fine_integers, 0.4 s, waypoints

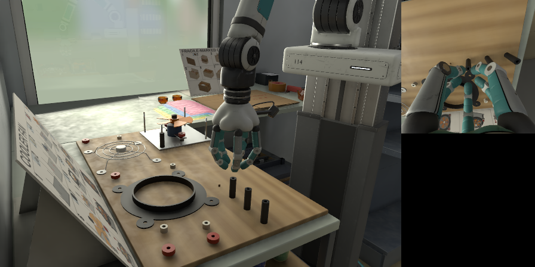R 527 7 927, 0 0 -100, 98 20 0, 28, tips 0 -22 146, 21 -7 146, 13 18 146, -13 18 146, -21 -7 146. Base. Camera 1072 445 1243, -66 -67 -33, -71 70 1
52741,741,92653,19873,24326,-20,2775,0,-2154,14625,2121,-665,14632,1303,1800,14633,-1269,1781,14645,-2132,-683,14640,0,0,0

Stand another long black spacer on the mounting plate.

52701,776,87892,19869,24319,-21,2851,0,-2175,14609,2166,-741,14657,1291,1798,14636,-1295,1802,14660,-2212,-717,14656,-3,2,0
